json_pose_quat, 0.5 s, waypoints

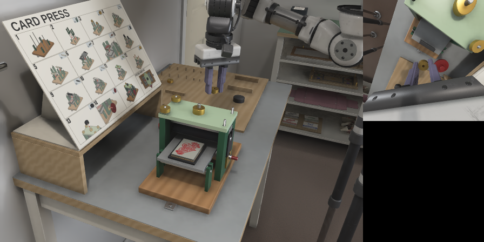R 576 258 182, 0 -1 -100, 73 69 0, 24. Base. Camera 357 1095 550, 30 -82 -48, -93 -37 4
{"arm": {"position": [0.576, 0.258, 0.182], "rotation": [0.004, 0.396, 0.918, -0.003], "gripper": 0.024}, "base": [0.000, 0.000, 0.000]}

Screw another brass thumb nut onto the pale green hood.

{"arm": {"position": [0.520, 0.382, 0.215], "rotation": [0.000, 0.113, 0.994, -0.003], "gripper": 0.012}}
